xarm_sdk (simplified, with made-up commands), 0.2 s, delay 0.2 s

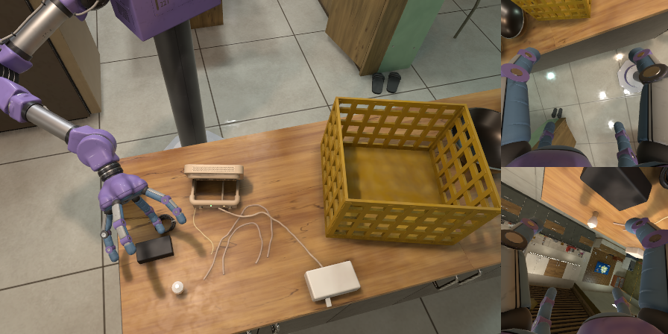R 662 -529 1017, 88 -11 -45, 29 89 35, 188, tips 0 -104 179, 103 0 179, 0 104 179, -104 0 179. L 348 361 1334, 36 -3 -93, 3 -100 5, 195, tips 0 110 179, 110 0 179, 0 -110 179, -110 0 179. Camera 1082 -556 1902, -39 36 -85, 66 75 2
right.set_servo_cartesian([661.9, -529.3, 1016.9, 142.2, 55.1, 129.4])
right.set_gripper_position(819)
right.move_thumb(0.0, -104.1, 179.1)
right.move_index(103.4, 0.0, 178.7)
right.move_middle(0.0, 103.8, 178.9)
right.move_ring(-103.8, 0.0, 178.9)
left.set_servo_cartesian([348.5, 361.4, 1333.8, 177.0, -20.8, 2.8])
left.set_gripper_position(850)
left.move_thumb(0.0, 109.8, 178.8)
left.move_index(109.9, 0.0, 178.8)
left.move_middle(0.0, -109.9, 178.8)
left.move_ring(-109.9, 0.0, 178.8)

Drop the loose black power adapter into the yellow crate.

right.set_servo_cartesian([654.3, -532.8, 990.9, 143.8, 42.3, 117.2])
right.set_gripper_position(818)
right.move_thumb(0.0, -104.0, 179.1)
right.move_index(103.5, 0.0, 178.7)
right.move_middle(0.0, 103.3, 178.7)
right.move_ring(-103.2, 0.0, 178.7)
left.set_servo_cartesian([348.6, 361.4, 1333.9, 177.0, -20.8, 2.8])
